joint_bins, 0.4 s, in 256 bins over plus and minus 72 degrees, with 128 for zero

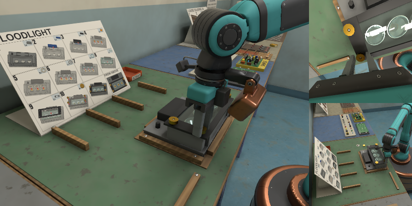R joints -63 1 106 0 73 -128, 335 530 93, 0 1 -100, 19 -98 -1, 32. Camera 86 911 388, 66 -59 -47, -65 -76 4

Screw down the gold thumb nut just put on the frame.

128 128 128 128 129 89 75
